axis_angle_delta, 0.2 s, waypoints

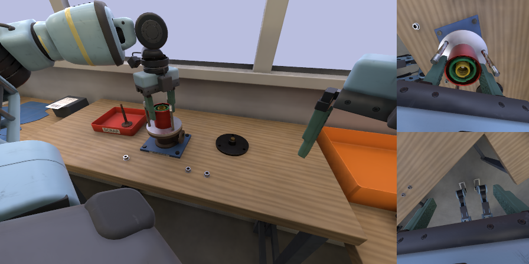R 432 17 207, 0 0 -100, 0 -100 0, 110. L 426 447 125, 0 0 -100, 100 1 0, 59. Camera 203 63 357, 57 58 -58, 71 -70 0

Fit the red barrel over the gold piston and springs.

left position: 0.0 0.0 -0.1; gripper: 4.9
